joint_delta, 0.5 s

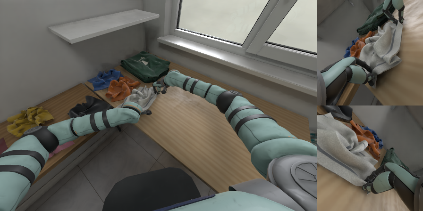R joints 65 37 -59 64 85 -50 10, 641 -118 865, 4 4 -100, 77 63 6, 1, tips 13 30 105, 18 43 106, 4 44 106. L joints 61 30 -69 105 61 -118 135, 484 52 867, 6 1 -100, -96 -26 -6, 0, tips 14 -45 102, 17 -57 104, 4 -30 100. Torso joints 265. Base. Head -12 46. Camera 123 -17 1386, 61 -14 -78, -20 -98 2

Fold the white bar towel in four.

R502493501487503501491499t506542474i496472483m500486492 L501500500491498509492500t505471478i500522492m500502499 B500500500 E500500
